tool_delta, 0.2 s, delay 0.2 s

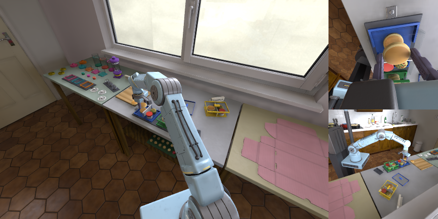R -161 586 680, -1 100 0, 45 0 89, 54. Base. Head -18 42. Camera 1462, 0 67 74, 100 0 0

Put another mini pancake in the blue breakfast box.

R500500533500500501499 B500500500
